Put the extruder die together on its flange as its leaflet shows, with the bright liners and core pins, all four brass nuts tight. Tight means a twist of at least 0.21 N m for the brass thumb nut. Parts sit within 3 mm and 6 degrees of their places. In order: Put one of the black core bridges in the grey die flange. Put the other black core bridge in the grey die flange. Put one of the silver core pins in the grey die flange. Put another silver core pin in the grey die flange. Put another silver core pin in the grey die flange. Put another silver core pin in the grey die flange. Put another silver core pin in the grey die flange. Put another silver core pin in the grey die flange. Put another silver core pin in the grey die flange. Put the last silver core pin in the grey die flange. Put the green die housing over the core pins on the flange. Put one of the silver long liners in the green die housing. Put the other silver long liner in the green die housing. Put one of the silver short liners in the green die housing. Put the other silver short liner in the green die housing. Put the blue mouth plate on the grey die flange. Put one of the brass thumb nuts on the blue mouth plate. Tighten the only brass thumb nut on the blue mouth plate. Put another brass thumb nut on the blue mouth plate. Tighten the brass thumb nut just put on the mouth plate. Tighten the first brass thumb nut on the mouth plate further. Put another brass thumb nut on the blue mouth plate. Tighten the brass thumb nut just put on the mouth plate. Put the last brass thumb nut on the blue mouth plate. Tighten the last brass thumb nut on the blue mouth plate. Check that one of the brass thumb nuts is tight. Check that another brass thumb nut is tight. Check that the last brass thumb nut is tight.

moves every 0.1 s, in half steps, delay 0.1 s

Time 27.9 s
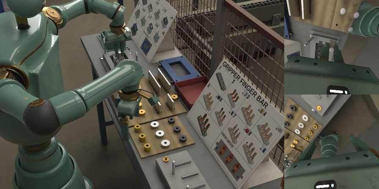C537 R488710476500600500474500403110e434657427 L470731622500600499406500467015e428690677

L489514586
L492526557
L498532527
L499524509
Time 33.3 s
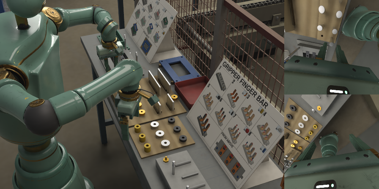C537 R488710476500600500474500403110e434657427 L462739601500600500406500467030e440699668

hold
L500520500
L500538500
L500540500
L500528500
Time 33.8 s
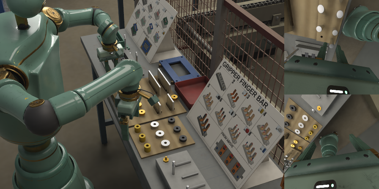C537 R488710476500600500474500403110e434657427 L462743601500600500406500467030e439702668

L500516500
hold
hold
L498498501500500500470
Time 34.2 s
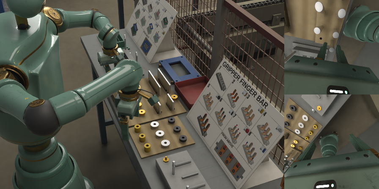C537 R488710476500600500474500403110e434657427 L462747601500600500406500467030e437705668

hold
hold
hold
L500496500
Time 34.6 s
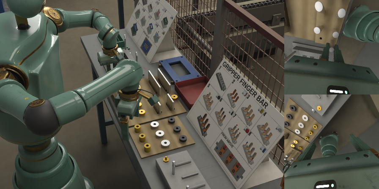C537 R488710476500600500474500403110e434657427 L462747601500600500406500467015e437705668

L500482500
L501464504
L518446519
L539438538
